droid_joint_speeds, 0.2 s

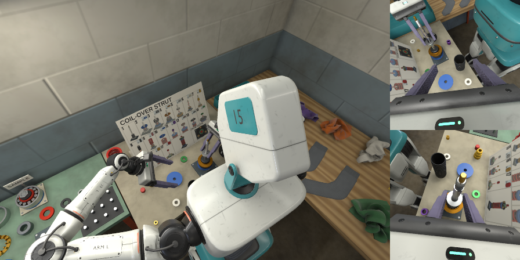R joints 61 54 -67 116 -80 71 -46, 376 -94 942, -11 56 -82, 98 18 0, 44. L joints 115 71 -116 125 -45 60 -66, 312 131 1034, -18 -67 -72, -96 27 0, 102. Torso joints 387. Base. Camera -60 246 1856, 52 -31 -80, -50 -87 2

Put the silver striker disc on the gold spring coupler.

[-0.31, -0.05, -0.15, -0.14, -0.26, -0.26, -0.22, 0.73, 0.00, 0.00, 0.00, 0.00, 0.00, 0.00, 0.00, 0.20, 0.000, 0.000, 0.000, 0.00]
